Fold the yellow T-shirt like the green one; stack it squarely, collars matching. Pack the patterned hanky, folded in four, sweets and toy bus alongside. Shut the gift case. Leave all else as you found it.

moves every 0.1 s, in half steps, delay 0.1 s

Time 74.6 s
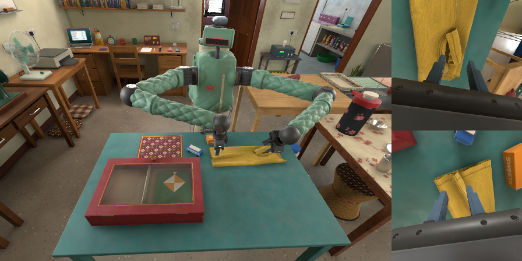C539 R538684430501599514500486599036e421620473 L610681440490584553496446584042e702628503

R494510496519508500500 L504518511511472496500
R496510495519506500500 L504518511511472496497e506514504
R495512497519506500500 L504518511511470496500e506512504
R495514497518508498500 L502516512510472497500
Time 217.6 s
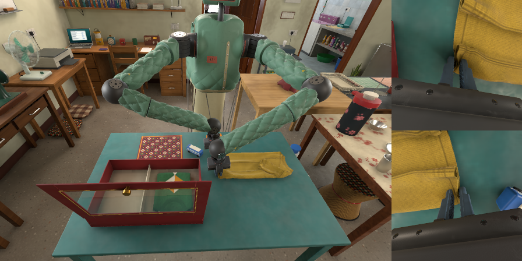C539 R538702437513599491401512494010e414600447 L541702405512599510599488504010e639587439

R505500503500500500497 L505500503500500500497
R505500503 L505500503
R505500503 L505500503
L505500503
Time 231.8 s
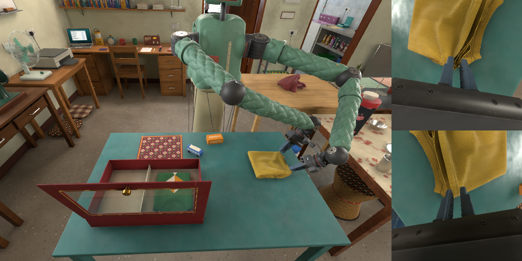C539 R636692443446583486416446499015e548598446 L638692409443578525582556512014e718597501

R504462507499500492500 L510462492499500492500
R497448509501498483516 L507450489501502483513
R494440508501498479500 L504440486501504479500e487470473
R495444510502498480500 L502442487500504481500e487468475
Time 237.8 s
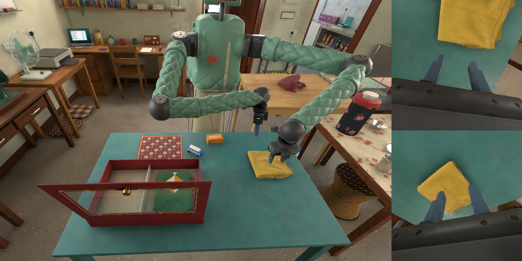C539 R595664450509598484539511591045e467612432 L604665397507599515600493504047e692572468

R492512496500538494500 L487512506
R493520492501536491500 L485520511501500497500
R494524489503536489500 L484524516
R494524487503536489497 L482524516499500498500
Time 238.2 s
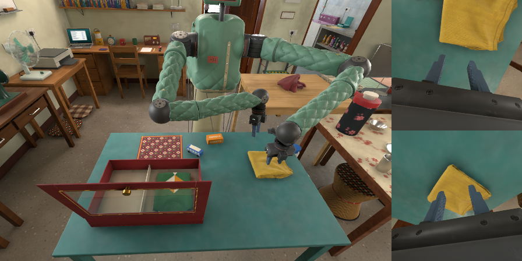C539 R593668449509598482566507575045e465621435 L601668398508598516600491504044e690574465

R494524487501534491500 L484524516499500496500e480514483
R494524489501534491500 L484524516501500496497e480512483
R494524487501536489500 L483522514
R492526488503536489500 L484524516501500497500
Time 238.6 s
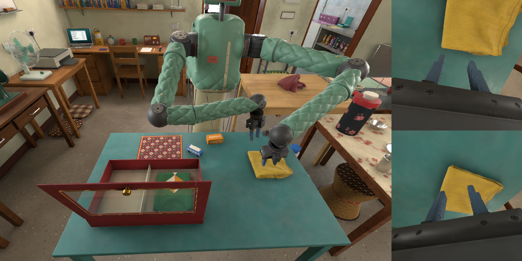C539 R593674446512598481583501556042e462628438 L598674401510598516599489504042e687576463

R492526488503536489500 L484524516
R494526487503536491497 L484526516501500496500
R494524487501536491500 L484526516
R494524487501536489500 L483524514499502498497
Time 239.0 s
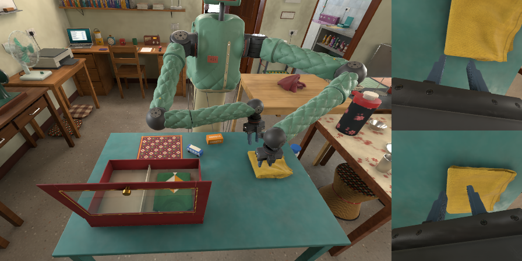C539 R591679443514597480593494535039e459635441 L595679403512598516599487504041e685578462

R494524487501536489500 L483524514499502498500
R492524490501534491500 L484522516501500497500e475514483
R494514494502522493500 L489514510e481512487
L495502504
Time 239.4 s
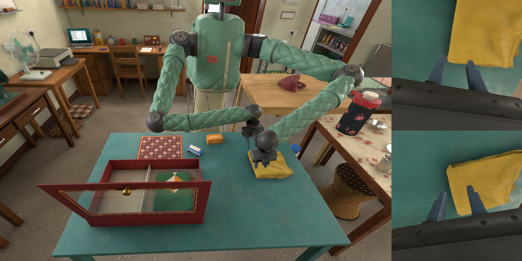C539 R591685440515596478599487510039e457643445 L592685406514598517599485503038e683581460

hold
hold
hold
hold
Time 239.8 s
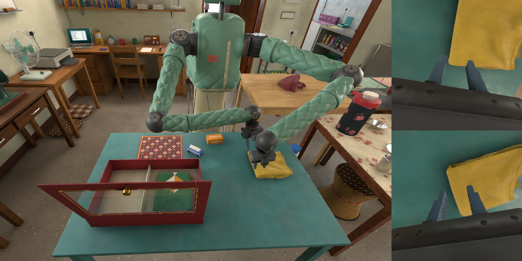C539 R590685440516596478599485507039e457643447 L592686406514598517599485504038e682581459

R501496502 L498496501
R503496501 L501496502
hold
L501496502
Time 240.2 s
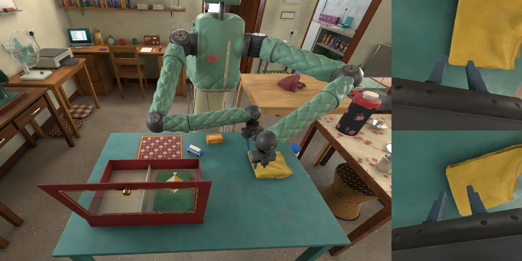C539 R591685440516596478599486507039e457643446 L592686406514598517599485504038e682581460

R499498503
hold
R497506503 L497506503499500498500
R494524502 L496522501
R492538501498500501503 L494538502497500499503
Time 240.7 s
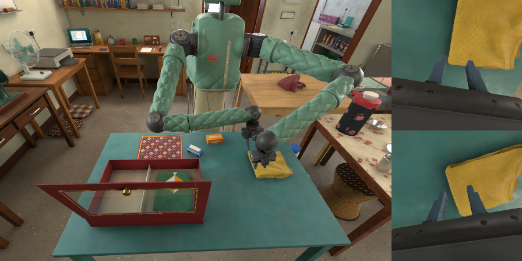C539 R591686440516596478599486507039e457643447 L592686406514598517599485504038e682581459

R492544501 L494542502
R494536502497500499500 L493538504
R497526503 L497526503
R497518503 L499516503
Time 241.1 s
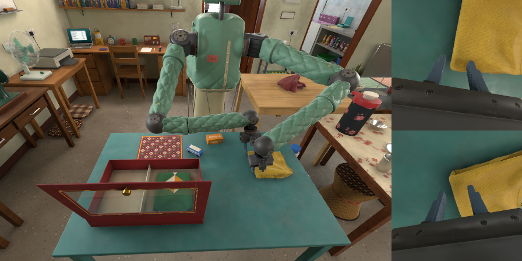C539 R590694439516596477599486507042e456647449 L591694406515598516599485504041e680586458

R499514503 L499514503
R498514501 L499514503e484510490
R498514501 L499514503e484510490
R498514501 L498512501
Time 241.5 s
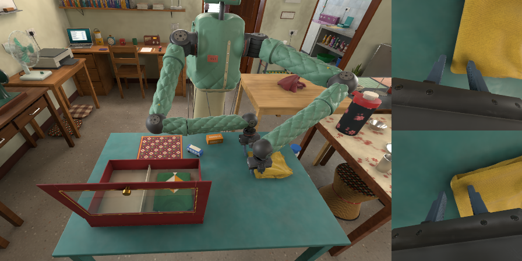C539 R590699440516596477599486507042e455649450 L591699406515598516599485504041e679588458

R499512503 L497514503
R499510503 L499510503
hold
hold
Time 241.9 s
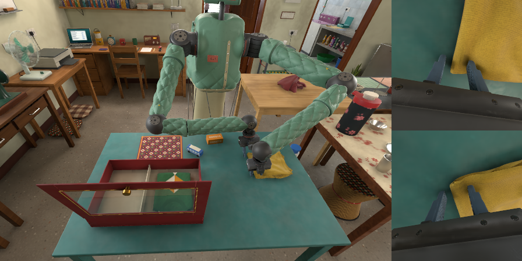C539 R589701440516596477599485507042e455650451 L591701406515598516599484504041e679589457

hold
R501502502500500500495 L500500500500500500496
R503502501500500500491 L501500502500500500492
L503500501
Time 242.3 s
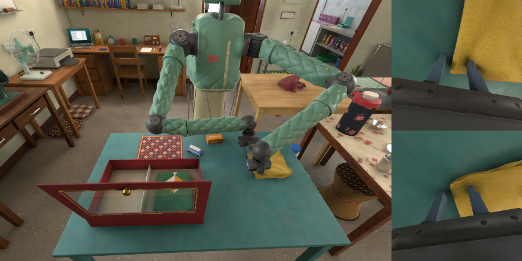C539 R589701440516596477599485507042e455650451 L591701406515598516599484504040e678589457

R503502501500500500495 L503500501501500502495
R503502501 L503500501
R503502501501500502495 L501502504500500500494
L503502503
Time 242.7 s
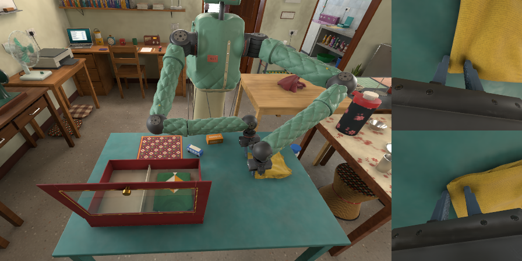C539 R590701440517596477599485507028e456650451 L592701406515598516599485504029e679589458

R501502502500500500495 L503502501500500500495
R501502502 L503502501
R503504501501500502494 L503502503501500502494
L505502503
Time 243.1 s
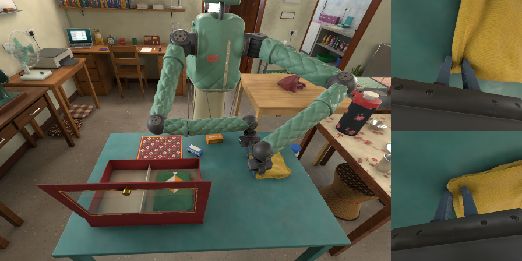C539 R591701440517596477599485507017e457650451 L593701406515598516599484504016e680589458

R503504501500500500495 L505502503500500500495
hold
R501504504500500500495 L503502501500500500496
R503504503
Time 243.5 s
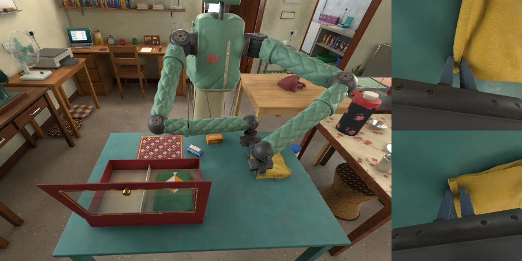C539 R592701440517596477599485507014e457650451 L594701406515598516599484504013e680589458

R503506503501500502495 L505504503500500500496
R503504503 L505502503
R503506501 L505504503
R503506501 L505504503
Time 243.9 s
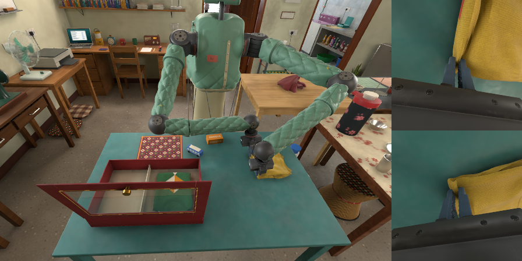C539 R593701440516596477599485507008e458650451 L594701406515598516599484503007e681589459

R503506501 L505502503
hold
hold
hold
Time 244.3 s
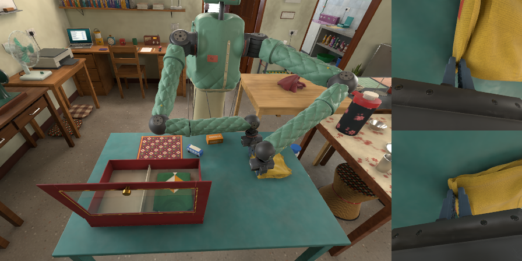C539 R593701440516596477599485507008e459650450 L595701406515598516599485503007e681589459

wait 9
R503480503 L505476503500498500500
R507454502e510478484 L509450501501498502500
R513432502 L513428502
R516420503501502502500 L516420505499500504500e524464515
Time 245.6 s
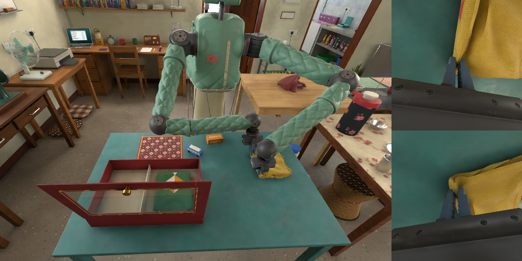C539 R595695439516596477599486507007e461647448 L596695406514598517599485504007e685585461

R517418507499502504500 L518418505e525466517
R520414504499500504500 L520416504499500504500e528466520
R528414503500500506500 L526414502500500506500e531468524
R532414502501502508500 L534412501500498506500
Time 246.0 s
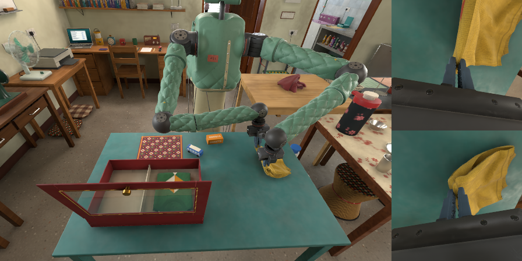C539 R599678440513596477599488506007e469639443 L601678407511598516599489504007e692576467

R539406502501502508500 L538406500501498508500
R537410505501500508500e562448469 L537410505501498508500e535472535
R526406502499498509500e545408458 L528408503501496508500e528470533
R513404500499496509500e529376453 L517404501500494506500e521472525
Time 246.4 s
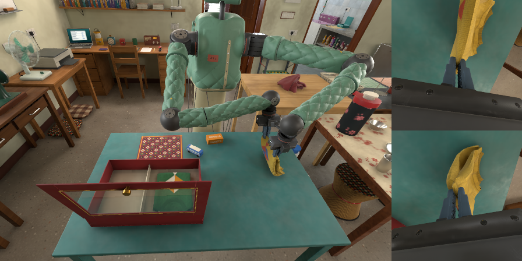C539 R607660440507597477600494506007e481625436 L609660407504599516600495506006e701569476

R504406499498494507500e519376462 L511406501500494506500e516476522
R497408499500492506500e517398474 L508408499499492509500e515476520
R477420495501486508500e489400478 L495420497499484509500
R453432490501478508500e459406484 L479432492500476506500
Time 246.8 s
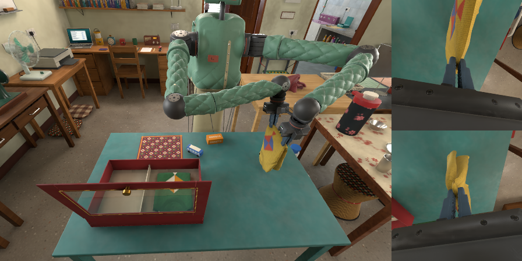C539 R608643440503597476600499510007e484607430 L611643407499599515599500510006e705564481

R436436485500474506500 L465438490500474506500
R432442484499474504500 L459442490500474506500
R420456476497474505500 L451456485497472505500
R412476468496472508500 L441476481497470505500e468496466
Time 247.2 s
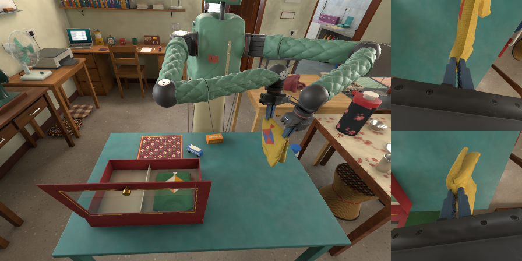C539 R595629436503597476596504529007e468589428 L605629404490599514595505530006e703559480

R405486462496472508500 L434486477496470506500e465498463
R403488460498472507500 L434486477496470508500e462502462
R406488463497472505500 L434486477496472508500e463500464
R403486462496472506500 L434486477496470508490
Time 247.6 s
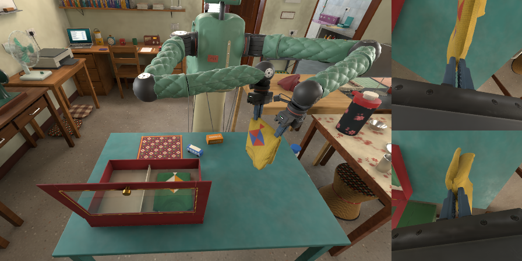C539 R578627428503597475589509545007e452586430 L594627400485598509588509547006e699558475

R404486464496472506500 L434486477496470506500
R405488462496472508500 L434488477496470506500
R406492457496474506500 L429490477496472506500e450502457
R407494455495474504500 L427494477495472504500e448498458
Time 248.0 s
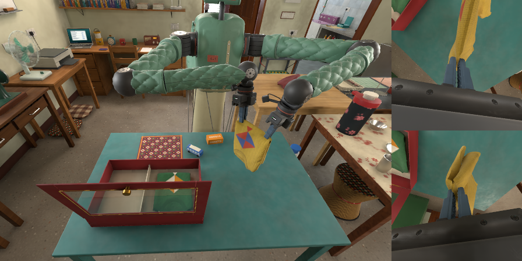C539 R556624419504596472576515564007e426583439 L578624393479598502573515566005e690556467

R409496454495474504500 L425494478495472504500e444496457
R409496452495474504500 L425496478495472504500e442496458
R409496452495474504500e421520549 L428496479495472504500
R409496454495474504500 L429496481495474504500
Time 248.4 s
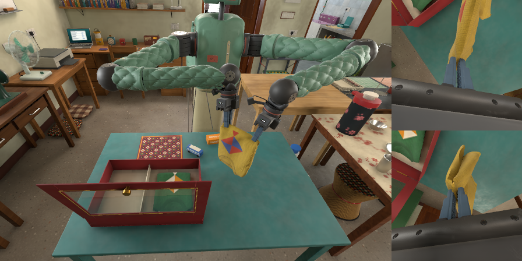C539 R538624408507595470562519576007e408583448 L563624388476597494559519579005e680553460

R412498455495474504500 L430496479495474504500
R411494453495474504500 L429496477495472504500
R413496453495474504500 L432496478495472504500e433498463
R413496453494474502500 L430496479495472504500e427492463
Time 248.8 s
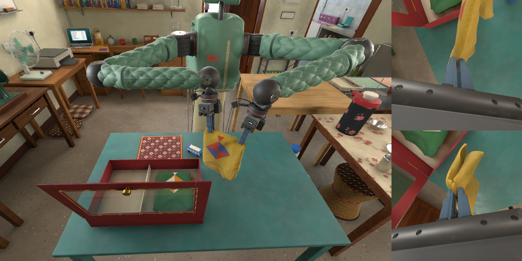C539 R519624398511594469546523586007e393584460 L548624383476596486542523588005e668551453

R418498455494474502500 L431496481494474502500
R419496453494476502500 L428498479492474502500
R424500453492476502500 L429500481492474502500
R424500453492478502500e469502533 L431500481492476502500e420502467
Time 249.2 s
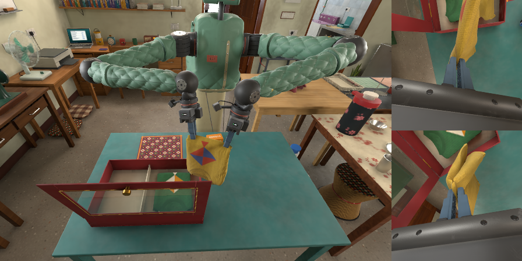C539 R501624387516593468530526592006e383585469 L533624378478595478524527593005e655549447

R424500453492478502500 L429500481492476502500e414498469
R424496453492476501500 L430498479492476502500e413500472
R424498455492476501500 L431498481492476501500e414506474
R426500455492478502500 L433498482492476501500e410506475
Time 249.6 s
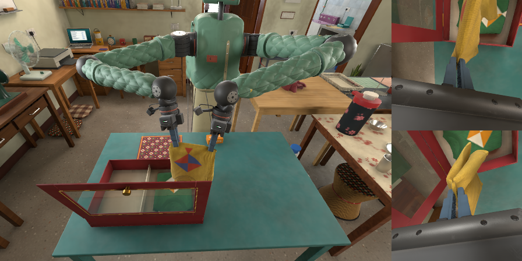C539 R487625378520592466516531594006e378584475 L519625373481594471509531595005e643547443

R436502460492484502500 L440504484492480501500e417510479
R449506466494488500500 L450508483492486502500e429518481
R457508472494490500500 L458510482492488502500e438520484
R462508474492492501500 L463506485494490500500e439518486
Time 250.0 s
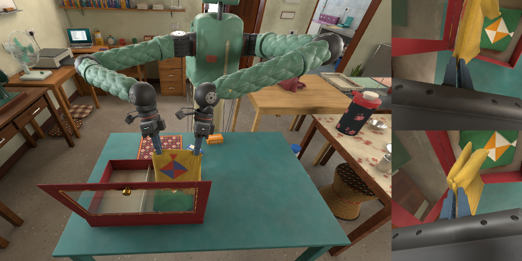C539 R472626368524590464503536593006e373585481 L505626368485592463495536593005e626547439

R477504487 L476502491496494499500e453516490
R492498496
hold
hold
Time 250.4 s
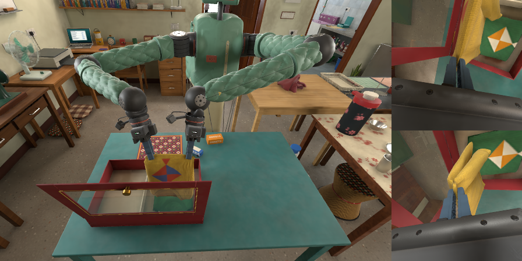C539 R467628365525589463500539592006e372586483 L501628366487591461492539592005e622547438

hold
hold
R503496503 L503498503
L505498503
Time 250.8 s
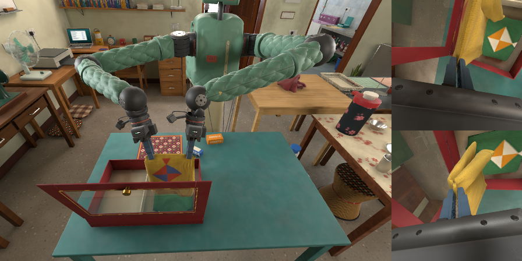C539 R467628365525589462501539592006e372586483 L501627366487591461492539592005e622547438

R505496503
L505496503
hold
hold
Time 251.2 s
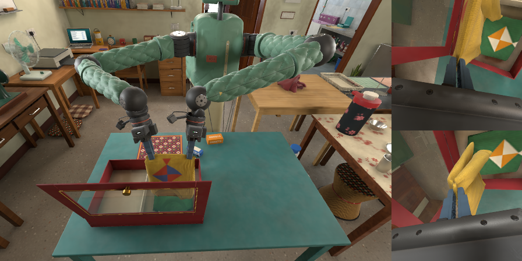C539 R468628365525589462501539592006e372586482 L501628366487591461492539592005e622547438

hold
hold
hold
hold
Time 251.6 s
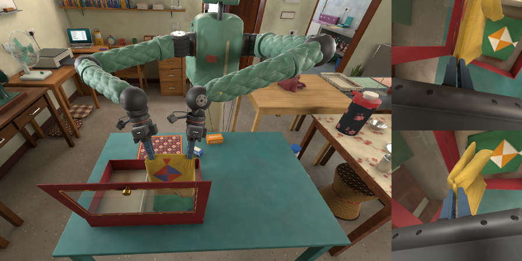C539 R468628365525589462501539592006e372586482 L501628366487591461492539592005e622547438

hold
hold
hold
hold
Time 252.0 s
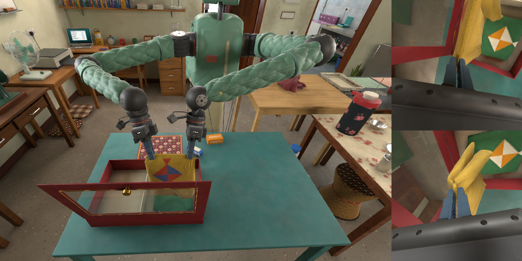C539 R468628365525589462501539592006e372586482 L501628366487591461492539592005e622547438

hold
hold
R503504491 L503504491498500501500
R503512478496498499500 L503514478496500501500
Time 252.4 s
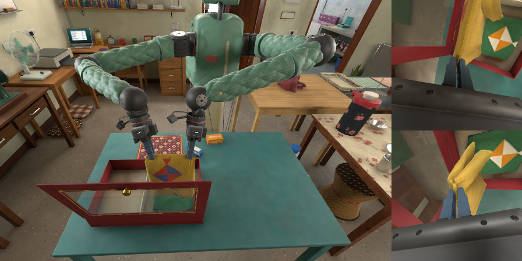C539 R468628364525589462501539592006e373586482 L501628366487591460492539592005e622547438

R503518470 L503520470494500502500
R503518470496500499500 L501518470494498500500
R503516472496500501500 L503516472494498500500
R504514473494500500500 L503516476
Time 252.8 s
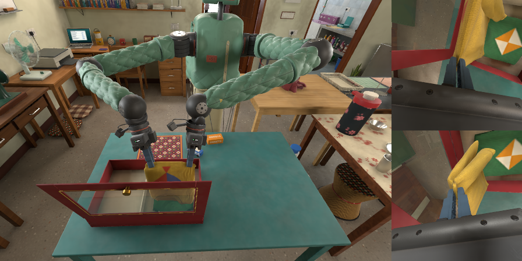C539 R468633357526588460500541591006e375588479 L501633359487589457492542590005e620551437

R503516478494500500500 L504518480496500501500e479530492
R503520484 L503520484494500502500e477524493
R502520487496500501500 L502522487494500500500e477528493
R502522487496502499500 L502522487e474534492
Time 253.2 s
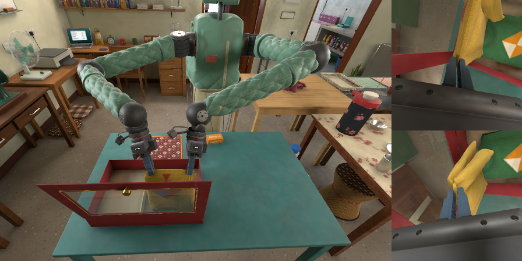C539 R468637353526587457500544590006e377590477 L502637354487588454492545589005e618553436

R502522487496502499500 L502522487496500499500
R504522486496500499500 L504522486
R504520486496500501500 L504522486496498501500
R503520489496500501500 L504520488496498501500
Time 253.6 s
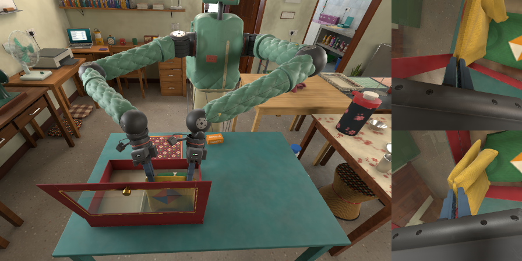C539 R469642350526586455501546589006e378592476 L502642352487587453492547588005e617556436

R502512493 L502512493
hold
hold
hold
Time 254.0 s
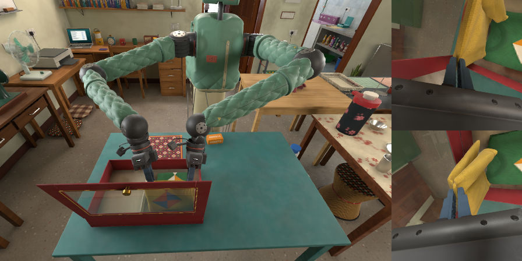C539 R469645348525585454501547588006e379594476 L502645350487586451491548587005e616559435

hold
hold
hold
hold
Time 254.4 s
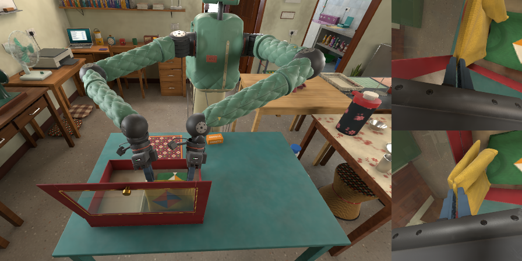C539 R469645348525585454501547588006e379594475 L502645350487586451491548587005e616559435

hold
R501502510 L503502510
R501508516 L501508516
R500512519 L502512518
R499510517 L502512518
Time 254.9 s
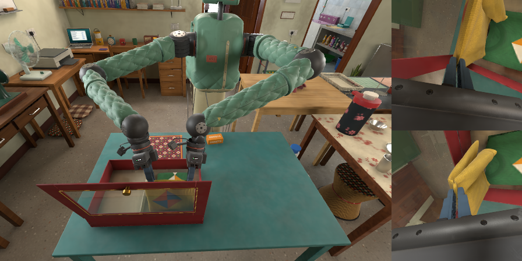C539 R469647350525585454501547588006e378595477 L502647352487586451491548587005e617559435

R500512519 L502512518
R502512518500502500500 L500512519e484516497
R502512518 L502512518500500500500
R502512518 L502512518
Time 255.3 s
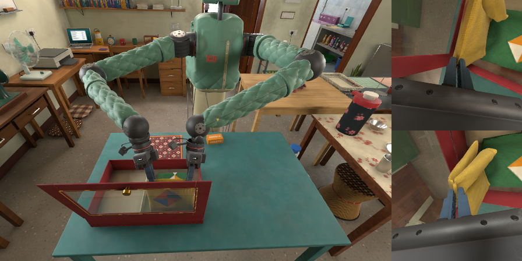C539 R468649353525585454501547588006e376595479 L502649354487586451491548587005e617560435

R501512521 L502512520
R501512521 L501512521
R501512521 L501512523500500500500
R501512523 L501512523
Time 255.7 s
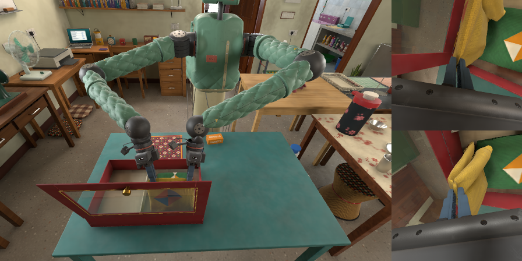C539 R468653356525585454502547588006e375596481 L501653358487586451491548587005e618561435

R501512523e499504503 L501512523
R501514523 L501514523
R501512521 L501514523
R501514523 L501514523e484514497
